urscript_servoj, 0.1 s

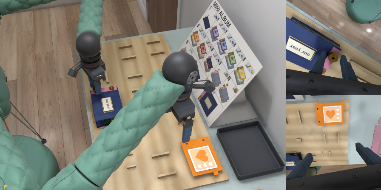R joints 99 82 -72 100 -84 116 -160, 624 -662 238, 0 0 -100, 0 -100 0, 110. L joints 95 2 -85 111 -84 94 -62, 491 -265 71, 0 0 -100, -16 99 0, 36. Torso joints 455. Camera 290 -1255 1065, 25 64 -72, 92 -39 -2
servoj([1.7247, 1.4228, -1.2585, 1.7398, -1.4692, 2.0197, -2.7989]) # right
rq_move(0) # right
servoj([1.6495, 0.0332, -1.4782, 1.9306, -1.4733, 1.6323, -1.0797]) # left
rq_move(171) # left
set_torso([0.455])

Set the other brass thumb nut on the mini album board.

servoj([1.6335, 0.0313, -1.4643, 1.9307, -1.4838, 1.6505, -1.5662]) # left
